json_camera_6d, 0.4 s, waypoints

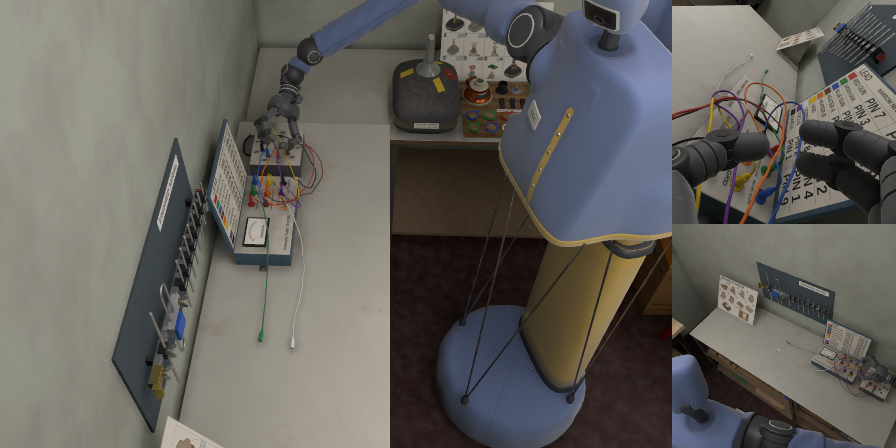R -188 -246 2149, -18 91 -37, -78 -36 -51, 23, tips 0 -24 159, 15 22 160, -15 22 160. Base. Camera 2503, -2 -64 -77
{"arm": {"position": [-0.188, -0.246, 2.149], "rotation": [0.594, -0.201, -0.779, -0.785, -0.360, -0.505], "gripper": 0.023, "thumb": [0.000, -0.024, 0.159], "index": [0.015, 0.022, 0.160], "middle": [-0.015, 0.022, 0.160]}, "base": [0.000, 0.000, 0.000]}

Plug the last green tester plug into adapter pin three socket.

{"arm": {"position": [-0.191, -0.188, 2.091], "rotation": [0.837, -0.154, -0.525, -0.547, -0.215, -0.809], "gripper": 0.022, "thumb": [0.000, -0.023, 0.159], "index": [0.015, 0.021, 0.160], "middle": [-0.015, 0.022, 0.160]}, "base": [0.000, 0.000, 0.000]}
